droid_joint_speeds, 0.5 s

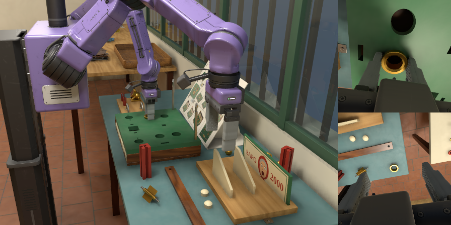R joints 140 3 -58 90 57 -81 -42, 415 -569 301, 0 0 -100, 0 -100 0, 94. L joints 139 -8 23 122 -23 -22 57, 374 100 81, 0 0 -100, 2 -100 0, 45. Torso joints 785. Base. Camera 130 -1231 653, 22 90 -38, 97 -24 0

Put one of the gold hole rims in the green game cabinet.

[0.00, 0.00, 0.00, 0.00, 0.00, 0.00, 0.00, 0.00, 0.00, 0.00, 0.00, 0.00, 0.00, 0.00, 0.00, 0.41, 0.000, 0.000, 0.000, 0.000]
